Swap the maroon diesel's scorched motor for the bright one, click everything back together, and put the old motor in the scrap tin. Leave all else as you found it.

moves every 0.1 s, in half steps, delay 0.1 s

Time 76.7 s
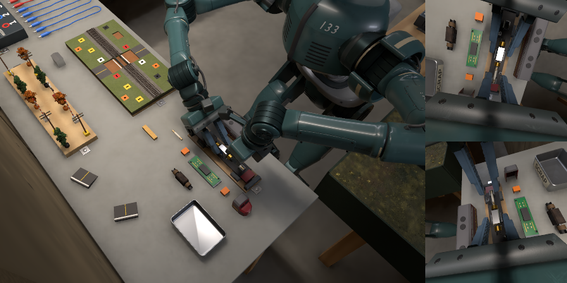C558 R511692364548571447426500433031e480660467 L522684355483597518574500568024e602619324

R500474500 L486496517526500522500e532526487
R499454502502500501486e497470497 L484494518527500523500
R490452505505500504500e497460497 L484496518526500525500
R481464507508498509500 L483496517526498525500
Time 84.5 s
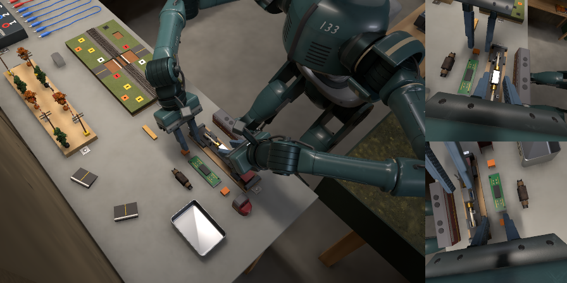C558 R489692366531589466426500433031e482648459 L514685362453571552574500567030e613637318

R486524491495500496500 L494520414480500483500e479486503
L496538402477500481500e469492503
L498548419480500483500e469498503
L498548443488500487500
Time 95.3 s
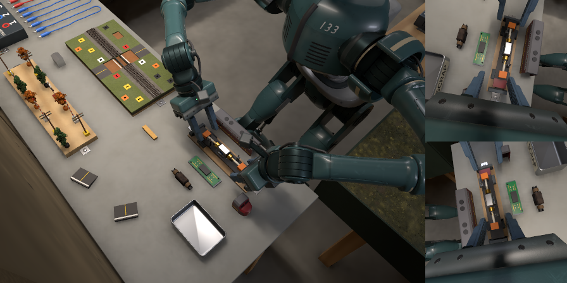C558 R501685370533587463426500433042e480646464 L524687344464585539573500568050e618633319

R499518415499498502500 L500506432505498504500
R498530425 L500512450505500504500
R498546453 L499510473
R497552482
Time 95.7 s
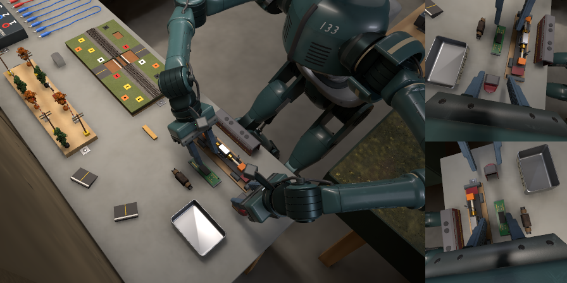C558 R501688353534587463427500432042e489647447 L523688330461582542573500568050e619637319

R498536499
hold
R500502500
hold
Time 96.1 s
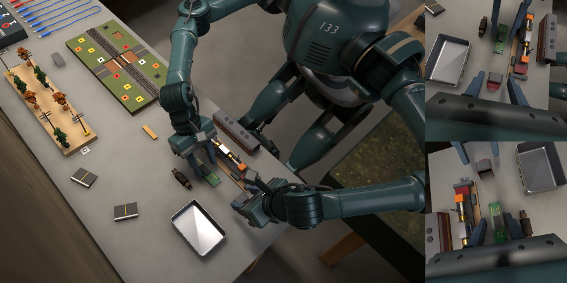C558 R501695350534587463426500432042e491651445 L523688329461582543573500568050e619637319

R497504500 L500504500
R499514502500502500500 L500526500
R497524503 L502548501498502499500
R497524503 L502550501e496508499
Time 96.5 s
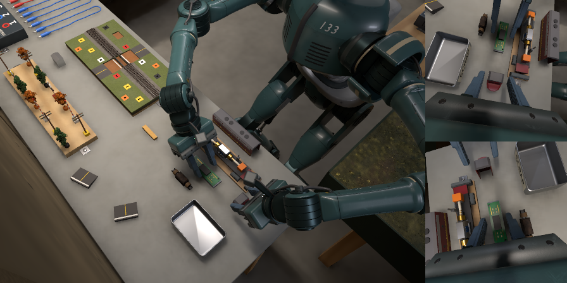C558 R500697351533587463426499433042e491652445 L523692329461582542573500568050e619638319

R499518502 L500536500e496506499
R500510500 L500518500e500502500
hold
hold
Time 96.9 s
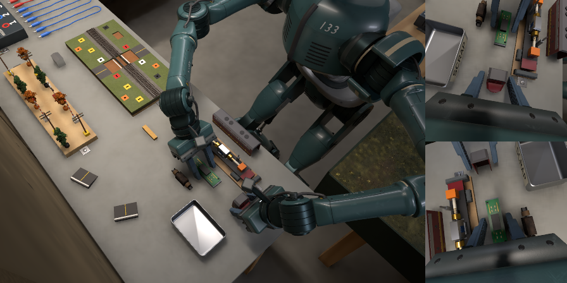C558 R500701351533587463426500433042e490654446 L524698329461582542574500568050e618639318

R501500498498500499484 L500500500500500500476
L500500500
R500500500
hold
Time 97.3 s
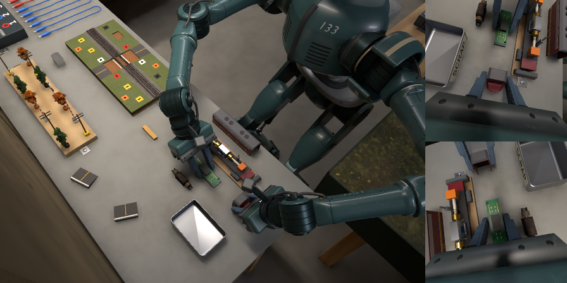C558 R500701351534586462426500433030e490654446 L524698329461582542574500568036e618639318

hold
hold
R502494501500500500496 L499496502
R503468505 L499476507
R508438509e491460508 L502456520
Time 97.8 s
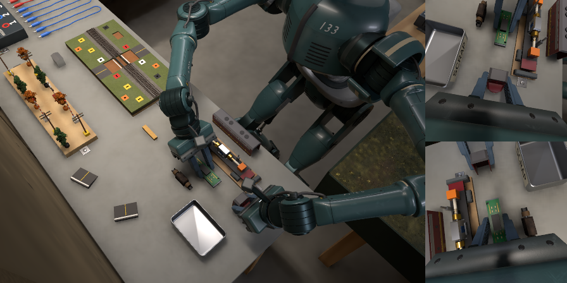C558 R500700351534586462426500433029e490654446 L523698329462582542574500568034e618639318

R512424513 L505446546
R512430513 L507448572
R506456508 L507456587
L507468585
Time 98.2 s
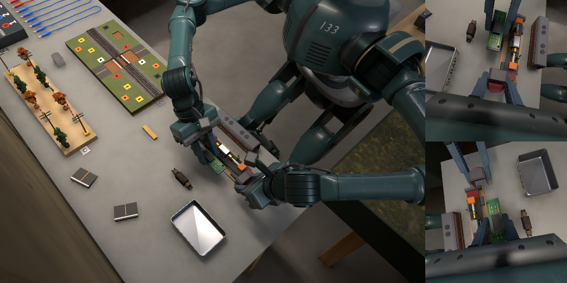C558 R502685353533586462426499433029e488646448 L525687340461582542574500568034e620636319

L505506556502500501500
L502542525e498504499
L502540507
hold
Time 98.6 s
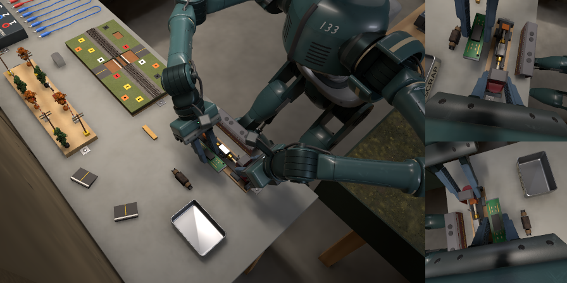C558 R503684353534586462426500433029e488645448 L525690351461582542574500568034e621635319

hold
L500500500
R503500503
R514498512503500500500
R525498523
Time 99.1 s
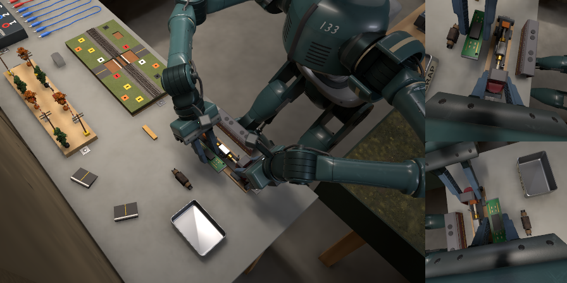C558 R503684353534586462426500433029e488645449 L525690351461582542574500568034e621635319

R534498531
R535500533
R532502530
R526506525 L500502500
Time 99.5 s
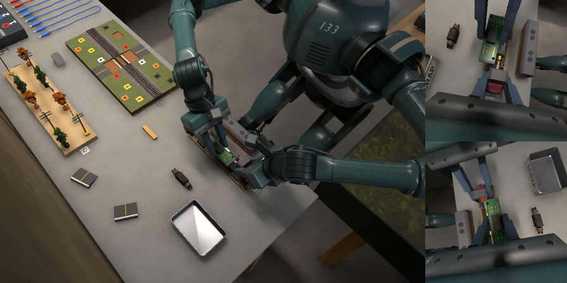C558 R509684359533587463426500433029e485644454 L525690351461582542574500568034e621635319

R517510514 L500510500
R506514505 L500518500
R500520500 L498522499
R500524500 L500522500
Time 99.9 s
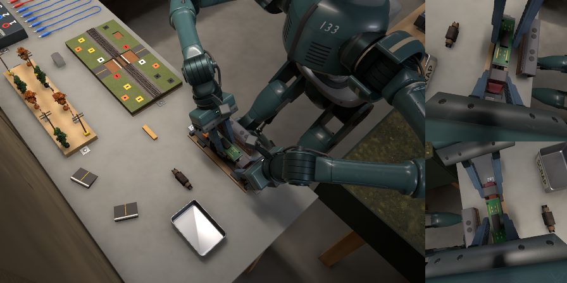C558 R513686363534587463426500433029e483645456 L525692351461582542574500568034e621635319

R500516500 L500528500
R500508500502500501513 L500536500
L502538501
hold
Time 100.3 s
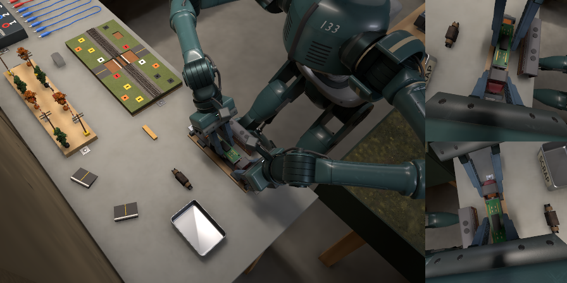C558 R513689363533587463426500433031e483646456 L525693351460581542574501568034e621636319

R497502497501500498500
L500534500
L500526500
R498498496 L500514500
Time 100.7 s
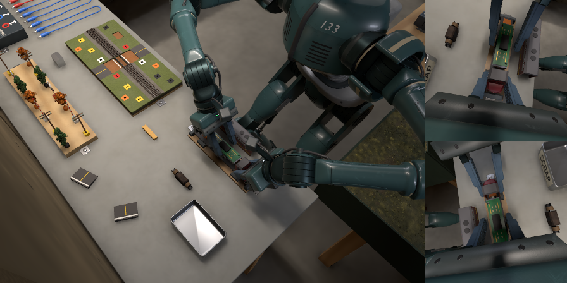C558 R513690363533587463426500433042e483647456 L525693351460581543574501568034e621636319

R500480497 L500502500
R498464499 L500492500
R500472500
R500488500 L500492500
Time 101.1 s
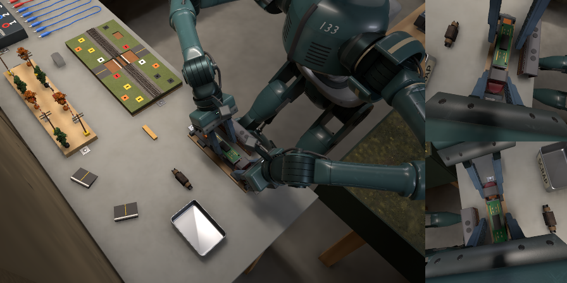C558 R513686362533587463426500433042e484645456 L525693351461581543574500568034e621636319

hold
L500496500500500500500
hold
hold
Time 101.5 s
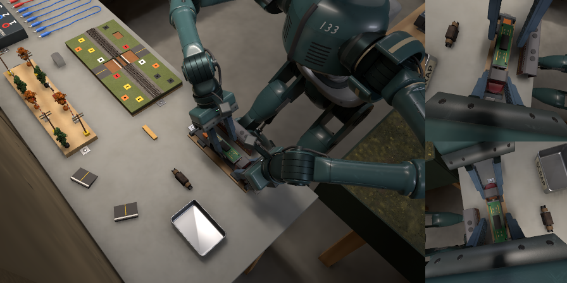C558 R513684362533587463426500433042e484644456 L525692351462582542574500568034e620636319

hold
R512500523500500500508 L500504500
R527498546 L500510500
R538498566
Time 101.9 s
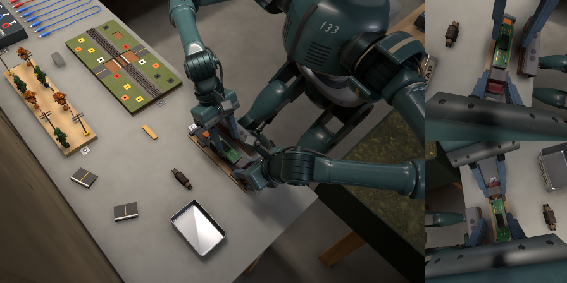C558 R515684366533587463426500433049e483644457 L525693351461582542574500568034e620636319

R541502572 L502504501498498499513
R532518558
R520530535 L500502500498500499500
R510526516
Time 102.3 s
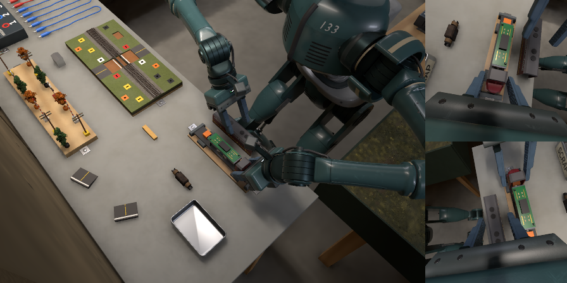C558 R522686378533587463426500433050e479643468 L525693351461582542573500568047e621636319

L500496500
L500470500
L498446499
L496432499e500474506
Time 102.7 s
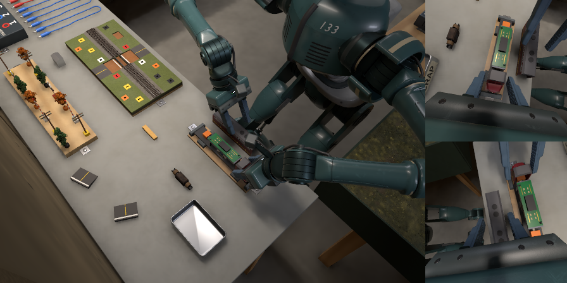C558 R523688380533587463426500433050e478645470 L525689351461582542573500568047e621636319

L488434498500500497485
L460464495495500496500
L427500490492500494500
L407528489491502492500
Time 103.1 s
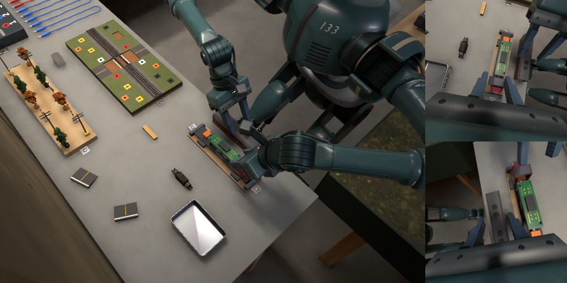C558 R523688380533587463426500433050e478645469 L519679350462584540573500568032e617630320

L400542488491502492500
L398548487491500492500e381500525
L398548487491500492500
L411544488490500494500
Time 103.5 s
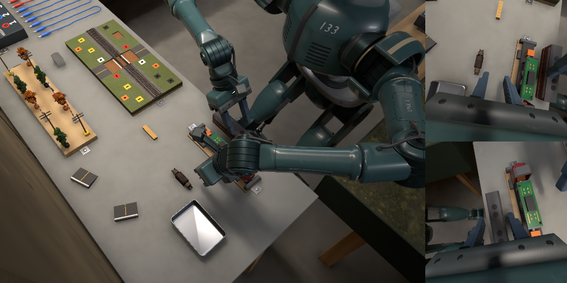C558 R523688380533587463426500433050e478645469 L498687347469588535574500567032e593628323

L427536490493500496500
L458520494496500499500
hold
hold
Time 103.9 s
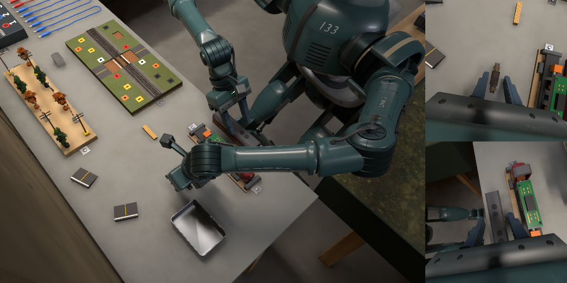C558 R523688380533587463426500433050e478645469 L485693346472591532574500567032e576632330

hold
L498502499
hold
R499510502 L500508500
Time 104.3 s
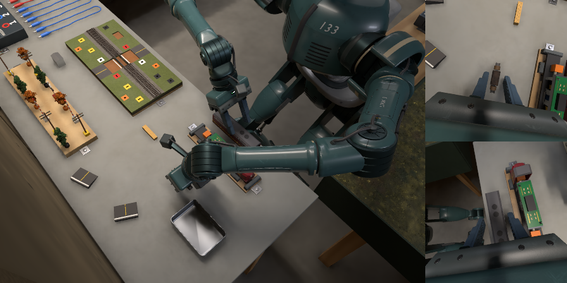C558 R523688380533587463426500433050e478645469 L485693346471590531574500567032e576632330

R495526503498500499500 L500520500500498497500
R495538503 L498528499
R497542503 L497524500500498500500
R500538500499502502500 L500514500
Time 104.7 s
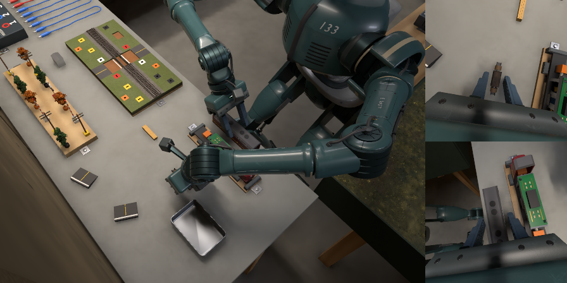C558 R522694380534586463426500433050e478648471 L485697346472591531574500568032e575634330

R500528500
R500514500500500500500
hold
R500502500
